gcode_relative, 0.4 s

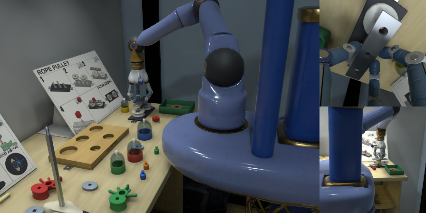R 462 -297 67, 1 -1 -100, 100 0 1, 25, tips 0 -28 147, 12 11 144, -13 11 144. Base. Camera -30 780 494, 32 -87 -36, -94 -33 -3

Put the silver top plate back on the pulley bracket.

G91 G1 X0.2 Y0.0 Z-9.9 A0.0 B0.0 C0.0 S10.5
